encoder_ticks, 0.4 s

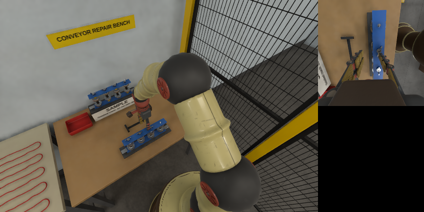R joints -12 9 36 98 0 38 86, 525 106 149, -1 -1 -100, -96 -27 1, 51. Torso joints 272. Base. Camera 46 171 937, 59 -19 -78, -30 -95 0
1911,2153,2458,3159,2045,2475,3031,51,272,0,0,2048

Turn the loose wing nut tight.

1959,2116,2470,3202,2054,2452,2978,50,272,0,0,2048
